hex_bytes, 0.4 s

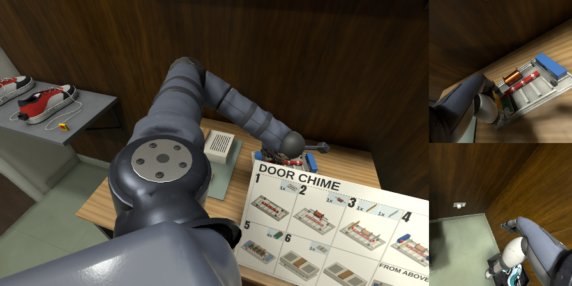R 623 209 -84, 0 100 0, 93 0 36, 96, tips 15 -12 123, 21 106 124, 4 106 125, -13 107 122, -28 104 102. L 217 577 478, 1 100 0, -5 0 -100, 15, tips 15 -25 124, 15 -68 125, 6 -43 74, -10 -40 66, -21 -39 59. Head 69 45. Camera 1410, 0 71 71, 100 0 0

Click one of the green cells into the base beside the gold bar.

7F87FD80280080080000080080080080080080080080080080080080080080080080680C8CA8097F580AFCC80A7B17F481783D7F48008008008017FF7F3800800800800800
